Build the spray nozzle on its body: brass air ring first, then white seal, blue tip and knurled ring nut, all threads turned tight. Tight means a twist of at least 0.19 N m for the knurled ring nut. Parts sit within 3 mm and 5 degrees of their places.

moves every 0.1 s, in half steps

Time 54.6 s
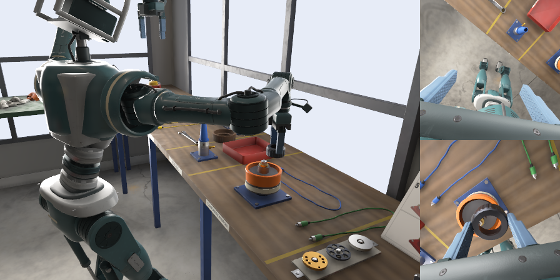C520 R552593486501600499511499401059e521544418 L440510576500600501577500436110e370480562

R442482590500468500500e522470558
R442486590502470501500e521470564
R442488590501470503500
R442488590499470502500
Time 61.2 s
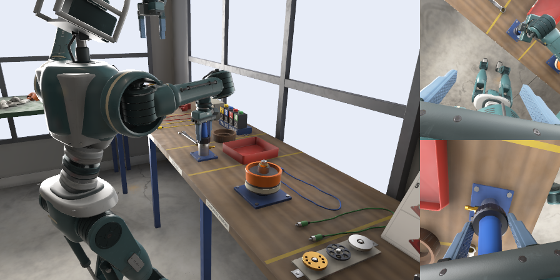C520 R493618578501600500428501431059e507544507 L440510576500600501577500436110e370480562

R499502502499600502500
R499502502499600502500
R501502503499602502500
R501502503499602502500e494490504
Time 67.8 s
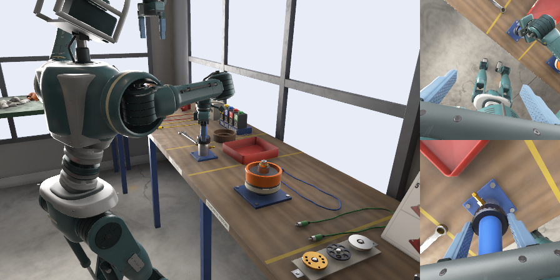C520 R493619578502600500489500401059e507546507 L440510576500600501577500436110e370480562

R499502502499602502500
R499502502499600502500
R499502502499602502500
R499502502499602502500
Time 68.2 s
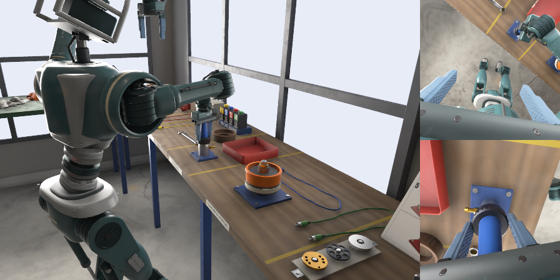C520 R493619578501600500423501436059e507545507 L440510576500600501577500436110e370480561

R499502502499602502500e494486506
R499502504499602502500
R501502504499600502500
R501502504501602503500
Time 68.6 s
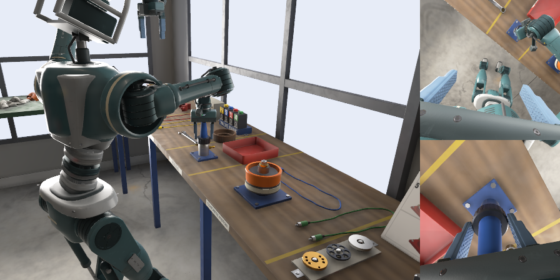C520 R493619577501600499400501507059e506543508 L440510576500600501577500436110e371480561

R501502504501604503500
R501502504501604503500
R501502503502604501500
R503502503502604501500
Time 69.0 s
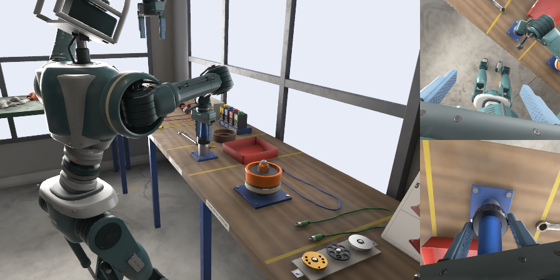C520 R493619578501600500434501575059e506541508 L440510576500600501577500436110e371480561

R503502503502602501500
R503502503502604501500
R503502503502602501500
R503502503502602501500
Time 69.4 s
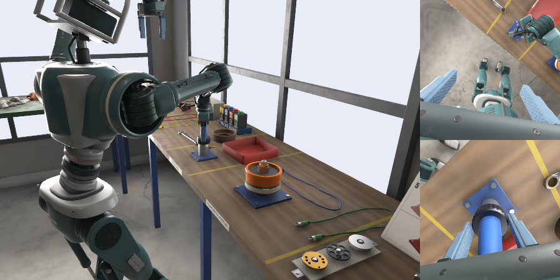C520 R493619578501600500496500600059e505539508 L440510576500600501577500436110e370480561

R504502501502602501500
R504502501502602501500
R504502501500602500500
R504502501500580500500
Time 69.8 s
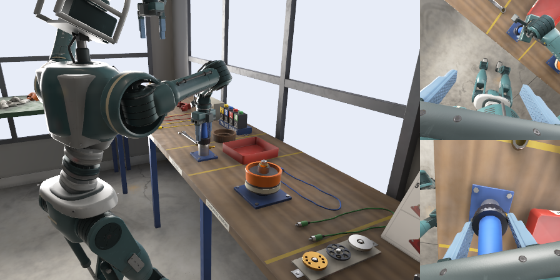C520 R493619578501600501573499568059e504537509 L440510576500600501577500436110e370480561

R502502501500540500500
hold
hold
hold
R503500499500500500510
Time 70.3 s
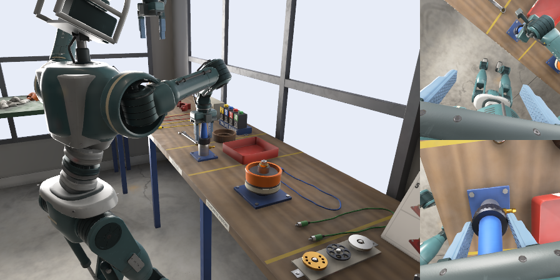C520 R493619578501600501584499554059e504536509 L440510576500600501577500436110e370480561

hold
hold
hold
R499500502500476500500
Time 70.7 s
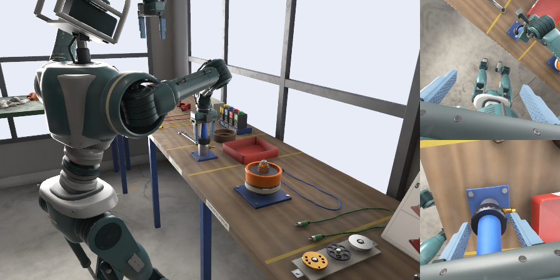C520 R493619578501600501584499554069e504536509 L440510576500600501577500436110e371480561

R499500502501436498500
R500500500501408498500
R501502498500400500500
R500500500500400500500e504510499
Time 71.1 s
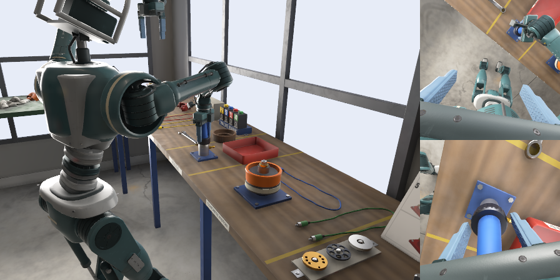C520 R493619578501600501538499592069e505539508 L440510576500600501577500436110e371480561

R500500500501398498500
R498500499500398500500
R498502499500398500500
R500500500501398498500
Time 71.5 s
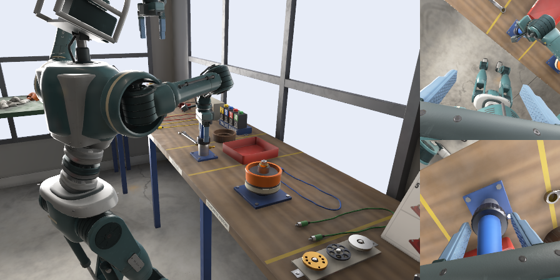C520 R493619578500600501463500593069e506541508 L440510576500600501577500436110e370480562

R500500500501398498500
R500500500500398500500
R502500501500400500500e500504500
R500500500500398500500
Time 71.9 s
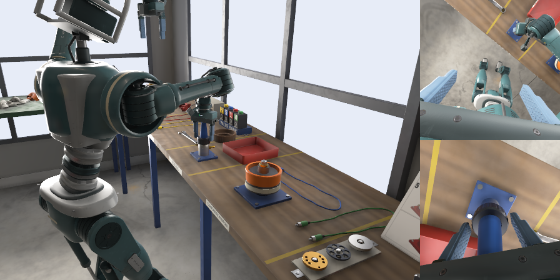C520 R493619578501600500409501541069e506543508 L440510576500600501577500436110e370480561

R500500500500398500500
R500500500500400500500
R500500500501398498500
R500500500503396499500
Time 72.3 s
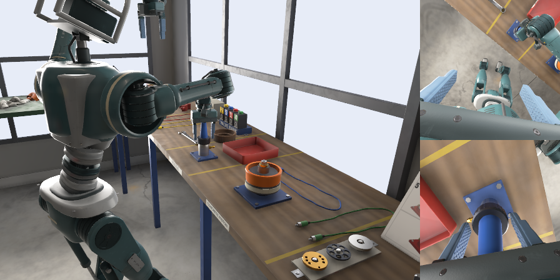C520 R493619578501600500406501465069e507545507 L440510576500600501577500436110e370480561

R500500500500400500500
R500500500500398500500
R500500500500398500500e499500502
R500500500500396500500
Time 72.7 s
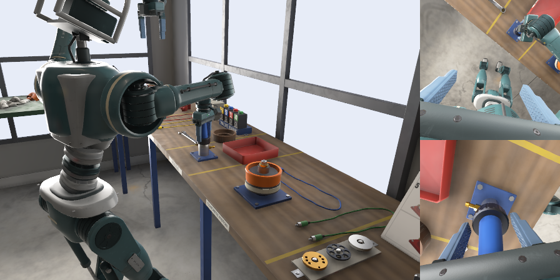C520 R493619578501600500457500410069e507546507 L440510576500600501577500436110e370480561

R500500500500398500500
R500502500501398498500
R500500500501398498500
R500500500500420500500
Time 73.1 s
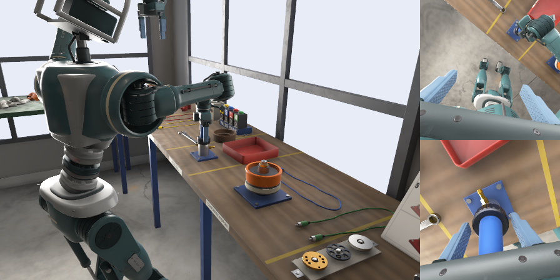C520 R493619578502600500533500406069e507547507 L440510576500600501577500436110e370480562

R500500500500462500500
hold
hold
hold
R500500500500502500484
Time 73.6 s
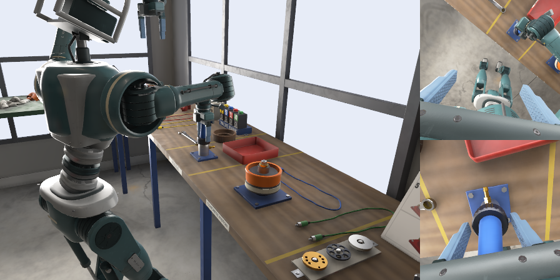C520 R493619578502600500548499412069e508547507 L440510576500600501577500436110e370480562

hold
R500500500500500500500
hold
hold
hold
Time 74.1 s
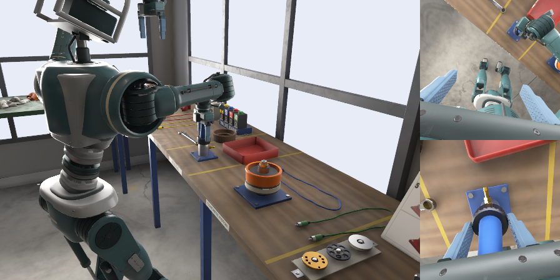C520 R493619578502600500548499412059e508547507 L440510576500600501577500436110e370480562

R500500500500522500500
R500500500500564500500
R500500500499592502500
R500500500499602502500
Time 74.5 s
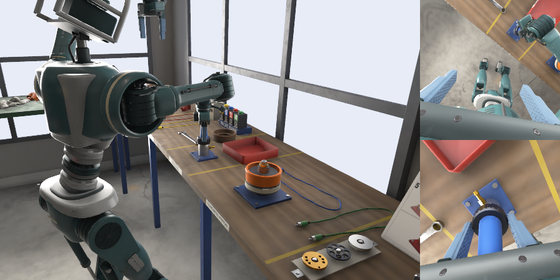C520 R493619578501600500500500400059e507547507 L440510576500600501577500436110e370480562

R500500500500602500500e497488501
R499500502500604500500
R499500502500604500500
R499500502499602502500
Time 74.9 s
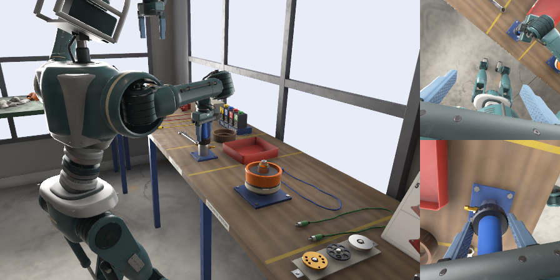C520 R493619578501600500429501429059e507545507 L440510576500600501577500436110e370480561

R499500502499602502500
R499500502499602502500
R499500502499602502500
R501500503499602502500
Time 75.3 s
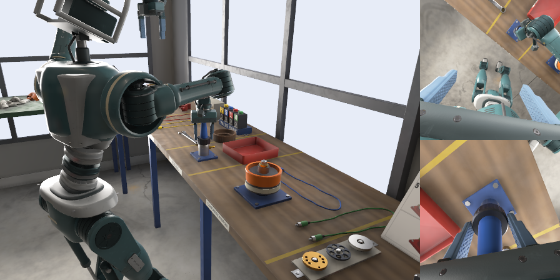C520 R493620578501600500400501498059e507544507 L440510576500600501577500436110e370480561

R501500503499604502500
R501500503501602503500e498486499
R501500503501602503500
R501500503502602501500
